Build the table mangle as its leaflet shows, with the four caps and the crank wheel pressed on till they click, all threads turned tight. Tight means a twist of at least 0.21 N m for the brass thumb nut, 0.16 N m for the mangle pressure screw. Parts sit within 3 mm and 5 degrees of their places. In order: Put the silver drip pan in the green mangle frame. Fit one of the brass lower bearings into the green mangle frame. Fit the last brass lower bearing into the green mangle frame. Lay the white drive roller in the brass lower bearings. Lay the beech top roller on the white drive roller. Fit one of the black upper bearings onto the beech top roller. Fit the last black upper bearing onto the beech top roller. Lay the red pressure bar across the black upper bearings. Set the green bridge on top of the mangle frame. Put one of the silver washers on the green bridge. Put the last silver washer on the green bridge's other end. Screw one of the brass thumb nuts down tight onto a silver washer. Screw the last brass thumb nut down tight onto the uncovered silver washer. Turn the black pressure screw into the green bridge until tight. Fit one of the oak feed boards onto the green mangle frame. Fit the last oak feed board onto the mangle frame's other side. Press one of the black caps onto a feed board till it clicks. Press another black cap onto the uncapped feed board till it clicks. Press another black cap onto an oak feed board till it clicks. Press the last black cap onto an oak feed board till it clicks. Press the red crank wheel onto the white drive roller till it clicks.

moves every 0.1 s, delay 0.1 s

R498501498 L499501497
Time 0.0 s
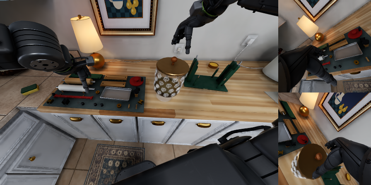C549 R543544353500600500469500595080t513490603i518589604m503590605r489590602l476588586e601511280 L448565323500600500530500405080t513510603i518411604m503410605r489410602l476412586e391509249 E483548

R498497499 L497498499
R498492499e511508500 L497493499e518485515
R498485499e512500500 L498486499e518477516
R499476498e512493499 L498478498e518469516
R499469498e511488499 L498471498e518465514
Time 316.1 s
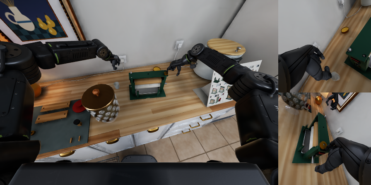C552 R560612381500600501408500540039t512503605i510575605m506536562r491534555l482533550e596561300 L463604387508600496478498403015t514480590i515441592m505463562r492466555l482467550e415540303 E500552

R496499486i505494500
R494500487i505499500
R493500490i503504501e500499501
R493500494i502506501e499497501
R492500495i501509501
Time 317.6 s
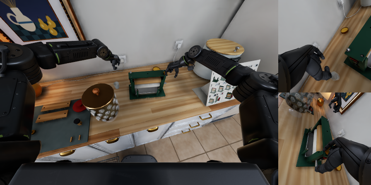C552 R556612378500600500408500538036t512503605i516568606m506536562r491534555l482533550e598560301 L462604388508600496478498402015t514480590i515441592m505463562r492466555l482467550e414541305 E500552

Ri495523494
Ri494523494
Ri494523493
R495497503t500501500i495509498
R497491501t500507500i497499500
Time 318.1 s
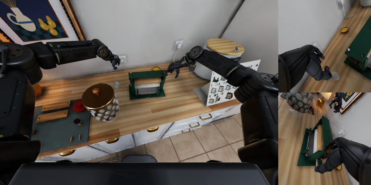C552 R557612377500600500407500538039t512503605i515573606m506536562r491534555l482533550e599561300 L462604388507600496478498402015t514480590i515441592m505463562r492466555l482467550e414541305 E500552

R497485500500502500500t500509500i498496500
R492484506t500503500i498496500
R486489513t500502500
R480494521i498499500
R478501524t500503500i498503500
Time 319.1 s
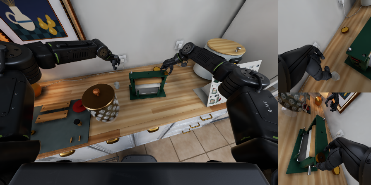C552 R549612384500600500408500539027t513512605i512567606m506536562r491534555l482533550e589561305 L463604387508600496478498403015t514480590i515441592m505463562r492466555l482467550e415541304 E500552

hold
hold
Rt500503500i500497500
R501499497t500505500i500495500
R503499494i500494500
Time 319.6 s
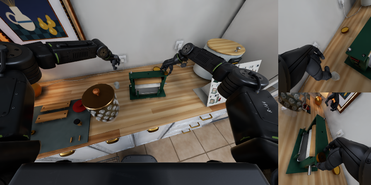C552 R548613385500600500408500539025t513513605i512565606m506536562r491534555l482533550e589561306 L463604387508600496478498403015t514480590i515441592m505463562r492466555l482467550e415541304 E500552

Rt500499500i500493500
Ri500493500
Ri500493500
R500499498500501500500i500493500
R499499498500506500500t501505499i501495499
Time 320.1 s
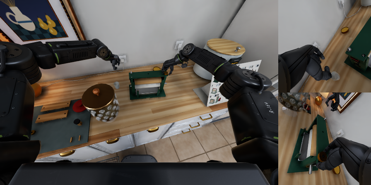C552 R549613384500600500408500540021t512513605i512556606m506536562r491534555l482533550e590561305 L463604387508600496478498403015t514480590i515441592m505463562r492466555l482467550e415541304 E500552

R500499498500512500500t501519496i503483494m500500499r500500499l500500499e507494497
R501499498500517500500t503533489i506471485m500500498r500500497l501500498
R501499497500519500500t504540481i508463475m500500497
R501498497500519500500t505539482i508463476l501501498
R501498498500519500500t506540481i508462475m500500497r500500498l501500498
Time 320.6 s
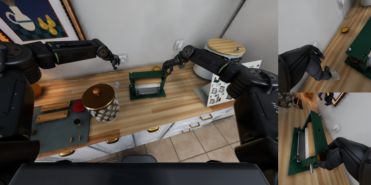C552 R549613384501600500418500557012t511519604i513552605m506536559r491534553l482533548e594559303 L463604387508600496478498403015t514480590i515441592m505463562r492466555l482467550e415541304 E500552

R501498498500518501500t508539481i508462475r500500498
R501498498500518501500t510539481m500500497r500500498l500500498
R501499499500518500500
R501499499500518500500m500500497r500500498l500500498
R501498499500517500500
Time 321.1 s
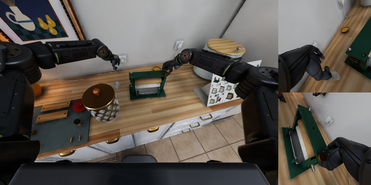C552 R549613384500600499435500576011t506520603i514553605m506536556r492534550l482533545e598556301 L463604387508600496478498403015t514480590i515441592m505463562r492466555l482467550e415541304 E500552

R502498499500517500500t515538481r500501498l500501498
R502498499500518500500t517538481i507463476m500501499
R502498499501518500500e497487502
R502498498501518499500t518539481m500501499r500501499l500501499
R502498498500519499500
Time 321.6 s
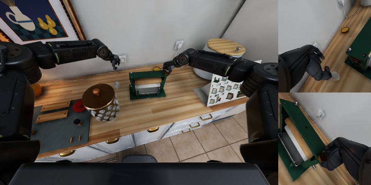C552 R549613384499600500455500590011t504521603i515552605m506537553r492535548l482534543e599552300 L463604387508600496478498403015t514480590i515441592m505463562r492466555l482467550e415541304 E500552

R501498498500520500500t519539480
R501498498500520500500
R501498498500517500500
R501498498500513499500t521539480i508463477r500501499
R501498498500510499500
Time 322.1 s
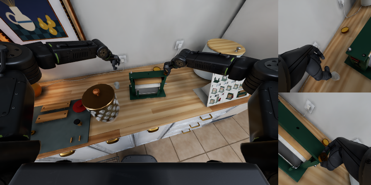C552 R549613383499600500479500598011t504521603i515552605m506537553r492536547l482535543e598549301 L463604387508600496478498403015t514480590i515441592m505463562r492466555l482467550e415541303 E500552

R500499498500499500500
hold
hold
hold
hold
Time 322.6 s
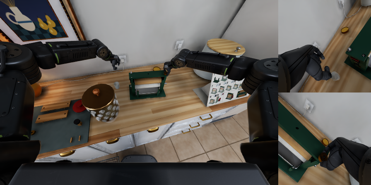C552 R549613384499600500479500598012t505520603i514553605m506537553r492536547l482535542e597549301 L463604387508600496478498403015t514480590i515441592m505463562r492466555l482467550e415541304 E500552

R500499498500498500500t516533487i505470485 L491504495500501500500
R500499498500496500500t507511498i501489497 L482509492501502501500
R500499498500494500500t500499500i500501500 L470516488501503501500
R500499498500494500500t500499500i500501500 L461521485501504501500
R500499498501493500500t501498500i500502500 L456524483501504501500
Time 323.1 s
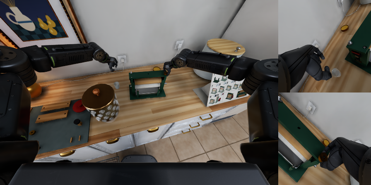C552 R549613384499600500474500596014t504519603i514554605m506537553r492536547l482535542e598550301 L456608385507600496476498403015t514480590i515441592m505463562r492466555l482467550e411542302 E500552

R500498498501493500500t501498500i500501500 L454525482501505502500e473514483
R500496498500494500500t502495500i500505500m500500501r500499501l500500501 L454525483501505502500e476514484
R500492499500495500500t504493500i499511499m500499505l501498502 L454525483501505502500e477516483
R500485499t505495501m500498506r500498505l500499503 L453526483501505502500e478517482
R500478498t505498501i499505500m500499506r500499503l500499505 L453525483501505501500
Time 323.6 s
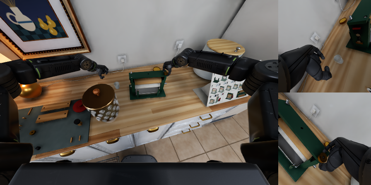C552 R549612384499600500465500594024t508513603i514563605m506537556r492535548l482534544e598550301 L437619379504600498469499405015t514480590i515441592m505463562r492466555l482467550e399548294 E500552

R496469495m500500505r500499503l500499505 L453525482501505501500
R490464491t502501500r500499505 L453525482501504502500
R476464483e496481501 L454525482501504502500
R463468475500499500500t501501500l501500501e493479502 L454525483501505502500
R453473470e489479504 L457524484501505502500
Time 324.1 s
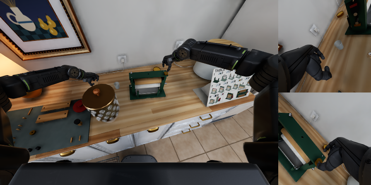C552 R544599381499600500465499594025t512513604i513565605m506536562r492533555l482533549e599545300 L417630372502600499462500407015t514480590i515441592m505463562r492466555l482467550e390556285 E500552

R449475467e487481505 L461522485501504501500
R448476466499499500500e483481507 L468517488501503501500
R449476466 L476512490501502501500
R449476466 L487507494
R450477466500499500500
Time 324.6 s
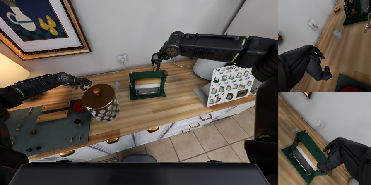C552 R523589367500600500463500593025t512513604i513565605m506536562r492533555l483533550e595536301 L403638367501600500457500409015t514480590i515441592m505463562r492466555l482467550e387562279 E500552

R451477467500498500500 L499500498
R454479469e471482508
R462482474
R472487479
R484492487
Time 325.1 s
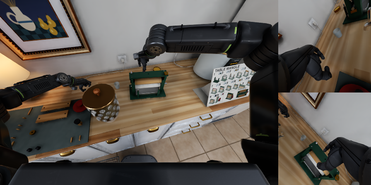C552 R504580355500600500462500592025t512513604i513565605m506536562r492533555l483533550e584528304 L402638367500600500457500410015t514480590i515441592m505463562r492466555l482467550e387563279 E500552

hold
hold
R501499498
R501499498
hold
